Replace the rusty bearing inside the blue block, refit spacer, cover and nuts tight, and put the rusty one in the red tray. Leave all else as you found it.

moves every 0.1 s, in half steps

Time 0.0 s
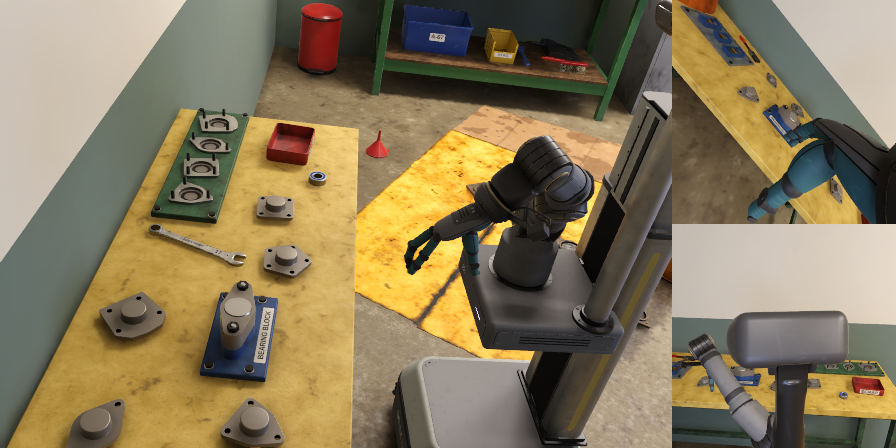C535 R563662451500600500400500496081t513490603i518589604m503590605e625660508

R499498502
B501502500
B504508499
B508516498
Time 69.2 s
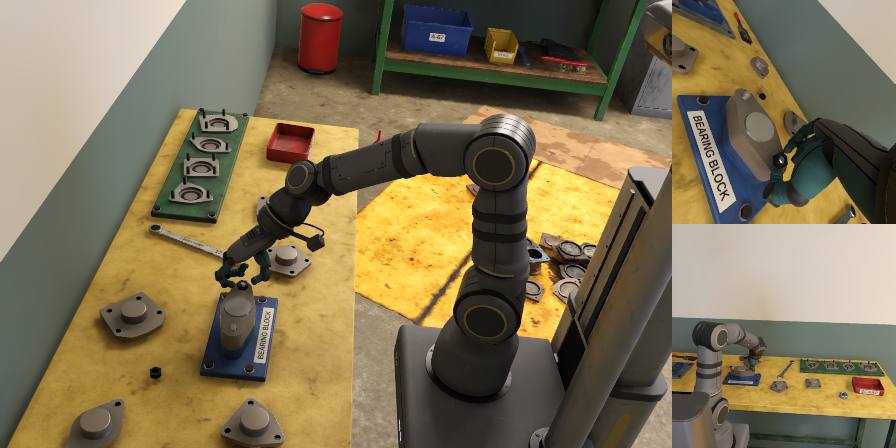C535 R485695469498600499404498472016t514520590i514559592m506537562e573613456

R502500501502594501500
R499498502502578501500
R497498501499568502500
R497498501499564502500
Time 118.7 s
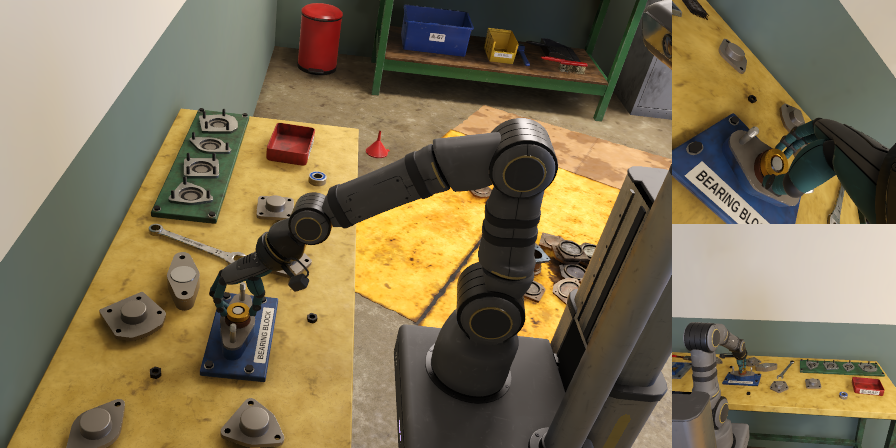C535 R485696456500600500400500504032t513517605i520562606m506561606e579612452

R499466502t501513497
R504456498498512499500t501514497m500491497
R510444495498526499500
R531448485498548499500t501516496i499492498
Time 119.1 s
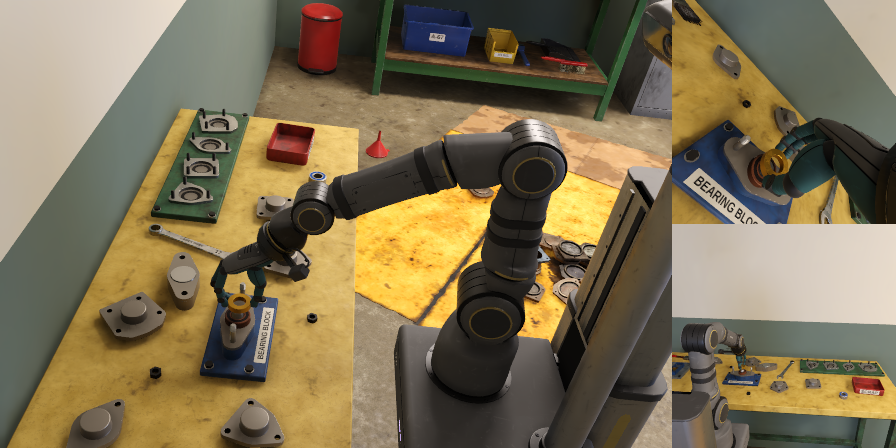C535 R485690456501600499400501509032t513516605i520561606m506560605e583612451

R559460472500570500500t501517496i499491498m499491497
R584480459500590500500e578510443
R602492454502604501500i499492498
R605506452503612499500
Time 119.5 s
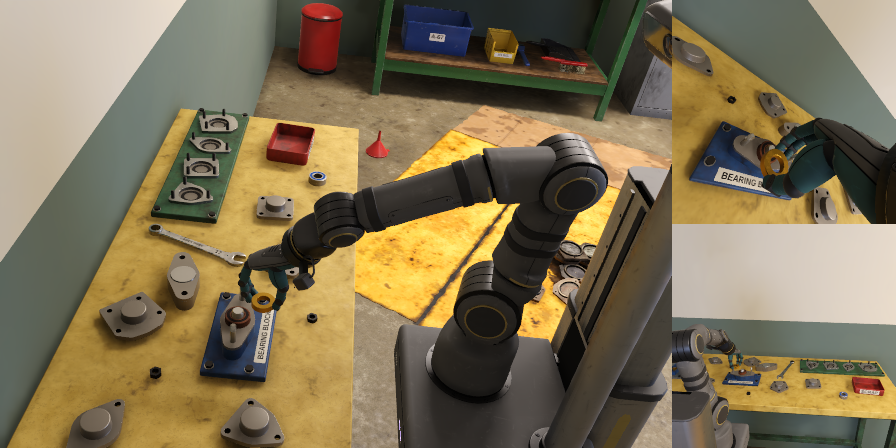C535 R497685450500600499414501551031t513517605i520561606m505560605e595613443

R604524453503614499500
R588550460501606498500
R561580473500588500500
R534596484499564497500
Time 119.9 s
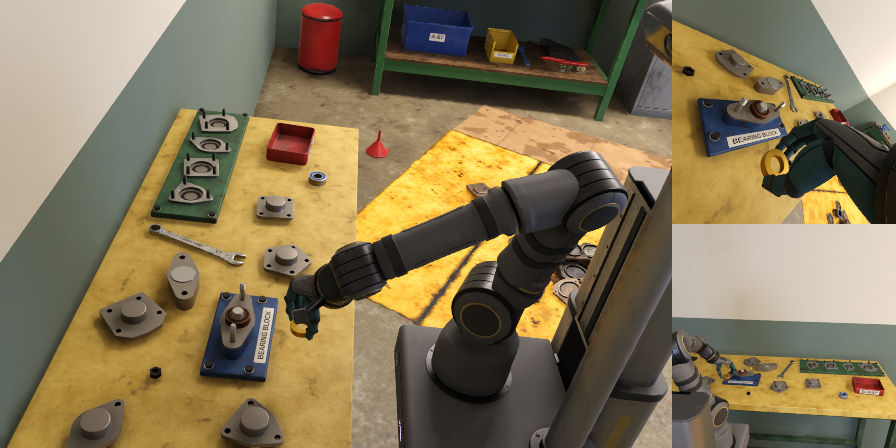C535 R512691443499600500458500591031t513517605i520561605m505560605e596614437

R513594494498544499500
R504574498498528499500
R500554500
R498538499
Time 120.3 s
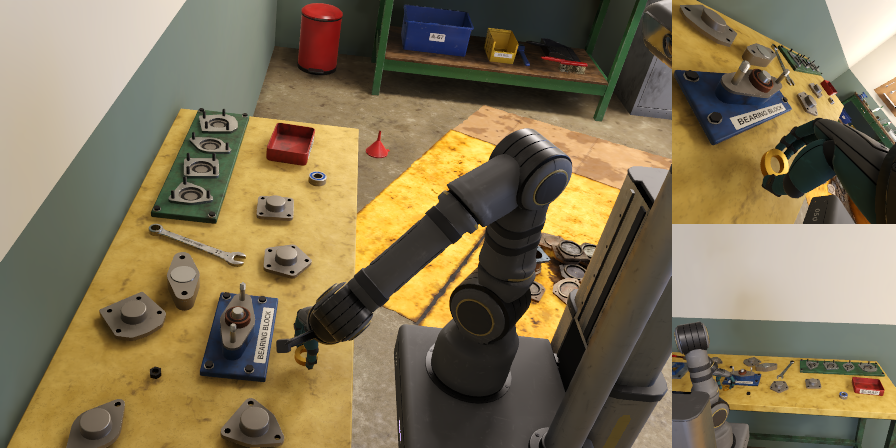C535 R514705442500600500478500597031t513517605i520561605m505560605e579612446

R500530500
R500522500
R500514500
hold
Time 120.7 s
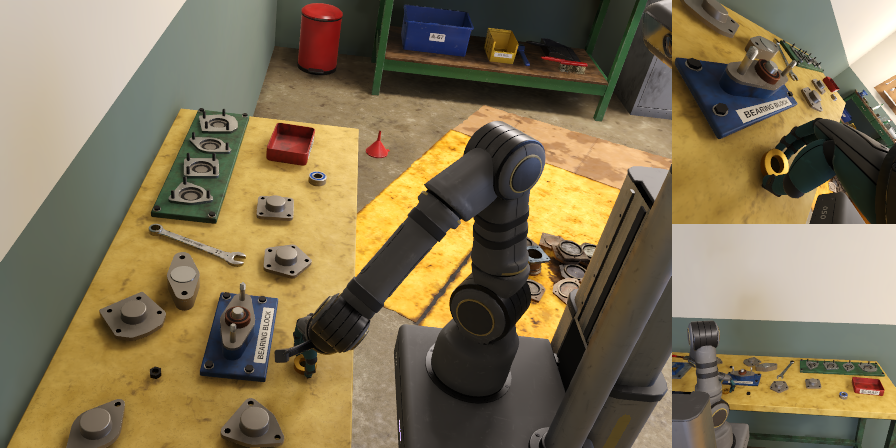C535 R514709442500600500478500598031t513517605i520561605m505560605e573613450

hold
hold
Rt500514497i499493499m500493498
R499498502t500505499i500497499m500497499
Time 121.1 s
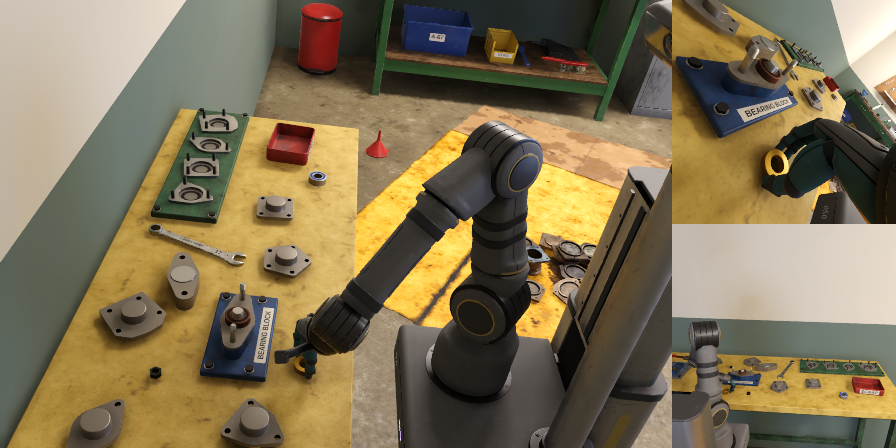C535 R514709441500600500478500598032t513516604i520561605m505560605e573613451

Rt500499500i500501500m500501500
R499496502t500499500
R499488502t500499500i500502500m500502500
R499476502t500498500i500503500m500502500
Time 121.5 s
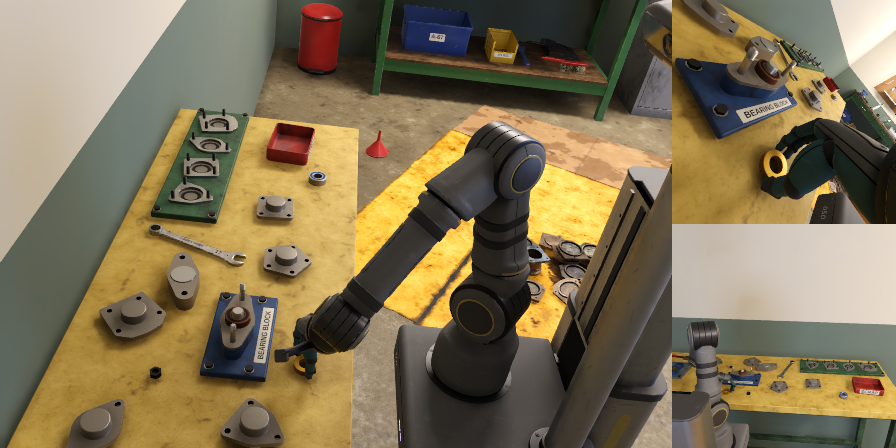C535 R514709442500600500478500598035t512514605i520562605m505562605e573612450

R499456502500494500500t500495500i500505500m500506500
R499436502500484500500t500491500i500510500m500510500
R495410504500470500500t500491500i500510500m500510500
R486394507500454500500
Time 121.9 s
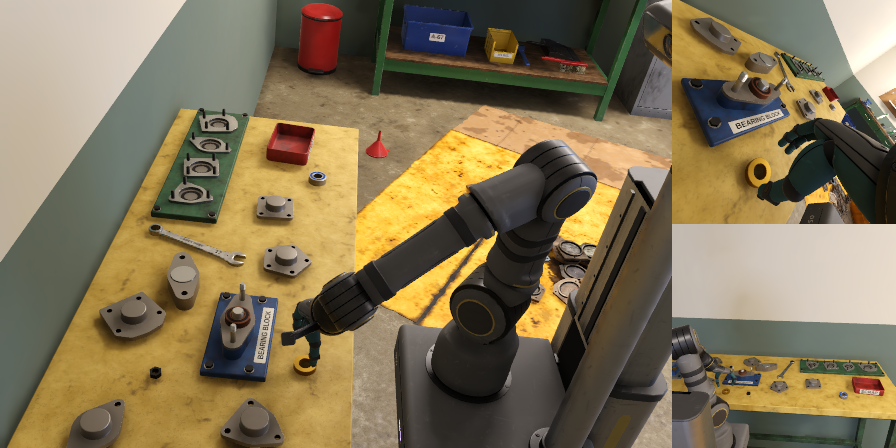C535 R514700442500600500471500596052t512507605i520572605m505571606e588613440

R459400519499432502500
R433422533500412500500
R408454545500398500500
R396478554500390500500
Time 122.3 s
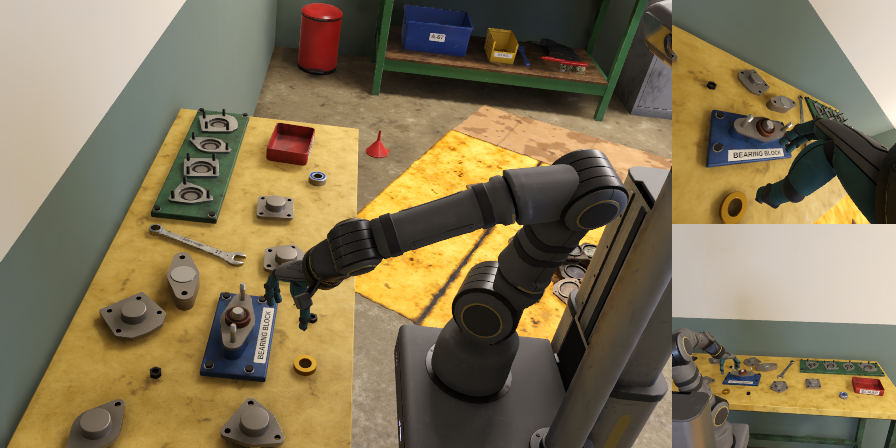C535 R503685447500600499428501569058t512504605i520575605m505574605e598614438

R393496554500390500500
R396508554501396503500
R417528544501412503500
R440546533502432504500
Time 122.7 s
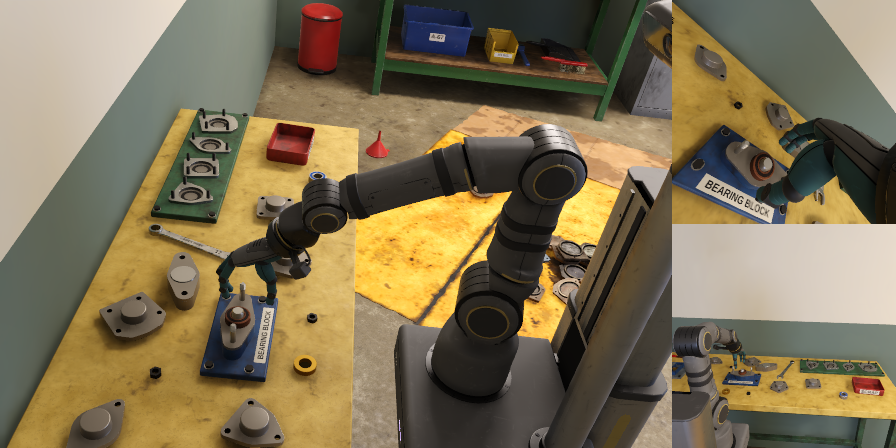C535 R487686454501600499402501519058t512504605i520575605m505574605e588612448

R468554520502456501500
R486550510502476501500
R495544504
R499538502
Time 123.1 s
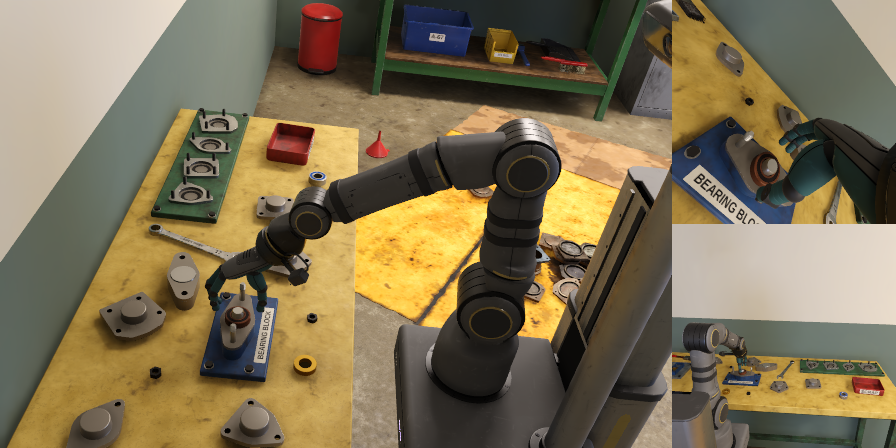C535 R485695456500600499400500505058t512504605i520575605m505574605e580612451

R500534500
R500528500
R500518500
hold
